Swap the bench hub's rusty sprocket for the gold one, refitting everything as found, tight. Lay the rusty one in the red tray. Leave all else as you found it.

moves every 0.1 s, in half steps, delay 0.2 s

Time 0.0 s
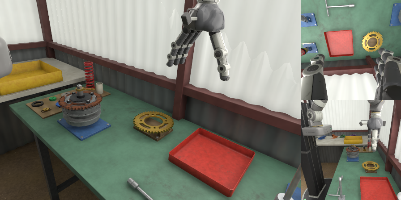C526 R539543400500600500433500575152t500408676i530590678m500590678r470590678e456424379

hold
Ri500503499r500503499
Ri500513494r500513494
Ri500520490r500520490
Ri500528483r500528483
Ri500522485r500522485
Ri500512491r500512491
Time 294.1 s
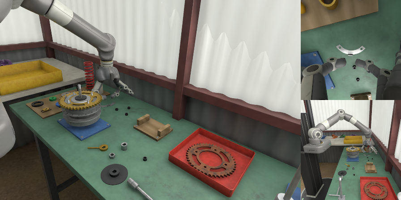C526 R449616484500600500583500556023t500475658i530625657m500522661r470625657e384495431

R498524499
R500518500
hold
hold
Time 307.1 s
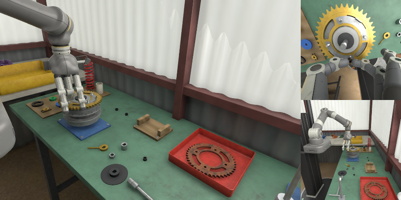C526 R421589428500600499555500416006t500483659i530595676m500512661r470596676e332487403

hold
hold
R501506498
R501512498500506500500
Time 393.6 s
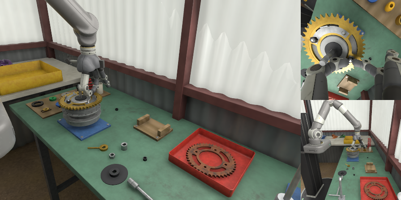C526 R439593449500600500523500597008t500482659i530609669m500514660r470608671e386458397

Rt500509495i500502499m500487493r500498501
Rt500504498i500502499m500494497r500499501
Rt500499500m500501500r500501500
Rt500498500m500502500
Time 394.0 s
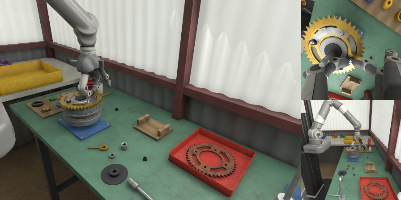C526 R439593449500600500526500597008t500482659i530608671m500514660r470608670e386458397

Rt500496500m500503500
R500500500t500495500m500505500
Ri500506496m500505500r500505496
Ri500510493r500506496
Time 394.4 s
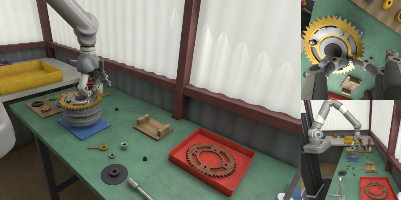C526 R439593449500600500525500597011t500481658i530608670m500515660r470609670e386459397

Ri500513490
Ri500510491r500512490
R500482500i500508493m500501500r500510491
R500460500r500508493
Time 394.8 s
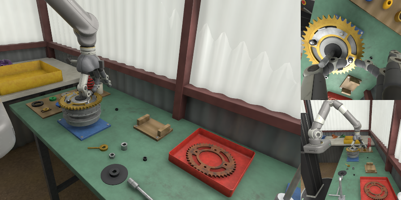C526 R439593449500600500525500597019t500477658i530616665m500520660r470613667e386458397

R511442511500514500500r500505496
R525434528500532500500i500505496r500503498
R541462547500552500500i500505496e494522536
R555506561500570500500i500503497e497554581
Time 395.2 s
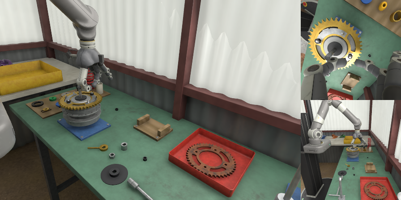C526 R440585450500600500530500596020t500477658i530621661m500521660r470623658e385456393

R561544568500580500500e504574601
R559560563500582500500i500502498e509584599
R550570553502582501500e509588588
R541582543503582499500
